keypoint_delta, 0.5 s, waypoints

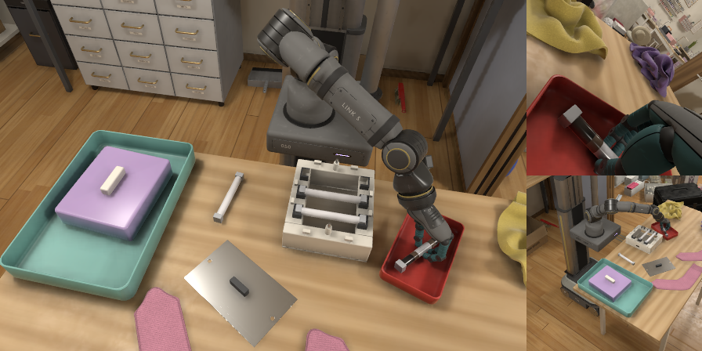R 312 669 395, -1 100 0, 58 0 -82, 12, tips 12 27 105, 18 52 105, 3 52 105. Base. Camera 689, -1 75 66, 100 1 0

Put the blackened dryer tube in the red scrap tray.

R500500499495499510505500494t500494500i500505500m500505500 B500500500
